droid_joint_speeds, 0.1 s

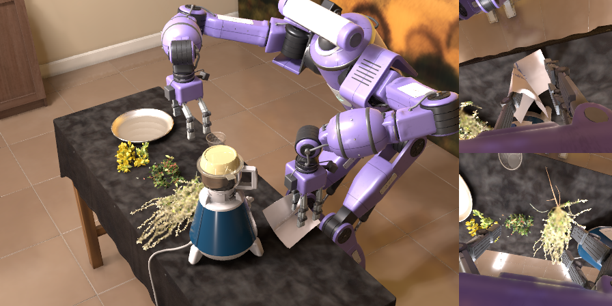R joints 130 64 -74 96 -77 97 -117, 612 -87 216, 0 0 -100, 0 100 0, 128. L joints -11 115 39 121 104 -70 42, 469 312 84, 0 -5 -100, 0 100 -5, 48. Torso joints 289. Camera 1337 1375 1256, -42 -70 -58, -85 53 -3

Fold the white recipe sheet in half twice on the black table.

[0.00, 0.01, 0.00, 0.00, 0.00, 0.00, -0.01, 0.00, -0.13, 0.12, -0.12, 0.01, -0.07, 0.27, 0.04, 0.63, 0.000]
